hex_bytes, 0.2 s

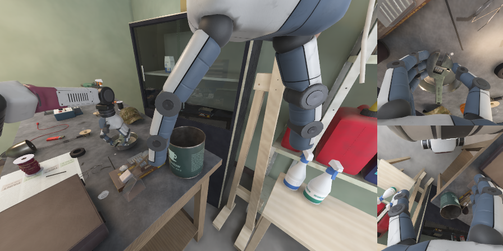R 45 73 111, 0 100 0, -100 0 0, 126, tips 0 -75 145, 23 74 147, 0 74 147, -23 74 147. L -349 366 512, 1 100 4, -98 2 -20, 48, tips 0 32 144, 23 -30 146, 0 -34 146, -23 -31 147. Camera 446, 0 47 88, 100 0 0

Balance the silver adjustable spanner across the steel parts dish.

8008008008008008000008008008008008008008008008008008008008067F6845800800800BC8800800800800800800800800800800800800
